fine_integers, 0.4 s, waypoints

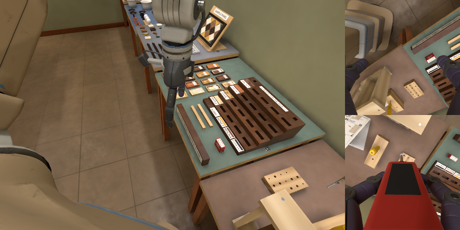R 398 -202 485, 0 0 -100, 26 97 0, 34, tips 0 -27 145, 0 24 146. L 363 195 422, -1 -1 -100, 96 28 -1, 100, tips 0 59 146, 0 -58 146. Base. Camera 89 41 738, 57 35 -75, 52 -86 0
39754,-20200,48481,-4136,-31138,15,3439,0,-2675,14478,0,2424,14559,36283,19532,42184,-18889,-25091,155,10026,0,5859,14622,0,-5827,14608,0,0,0

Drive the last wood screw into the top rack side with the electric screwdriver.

39445,-20360,48626,-4148,-31149,4,2004,0,1228,12566,0,-2774,11146,35994,19395,42286,-18935,-25071,166,9988,0,5855,14627,0,-5791,14613,-6037,1873,-2047
